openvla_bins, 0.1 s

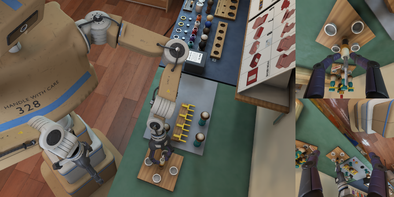R -196 227 893, 17 45 88, -46 -75 48, 126, tips 0 -74 146, 0 74 147. L 61 265 1075, 12 79 60, 92 -31 22, 22, tips 0 21 146, 0 -18 146. Base. Camera 1151, 2 -54 -84

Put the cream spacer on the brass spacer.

128 128 128 128 128 128 255 128 128 128 128 128 128 127 125 123 128 128 128 120 128 130 128 128 125 128 128 128 128
